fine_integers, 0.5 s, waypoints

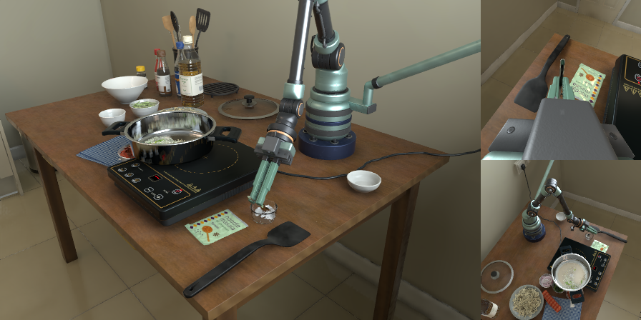R 441 161 78, 72 26 -64, 35 -94 1, 7. Camera 948 721 556, -57 -69 -45, -76 65 -3
44132,16145,7777,-26761,-4884,-12589,659

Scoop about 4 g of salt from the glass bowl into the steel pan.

45815,16664,5914,-29018,-5252,-7883,0
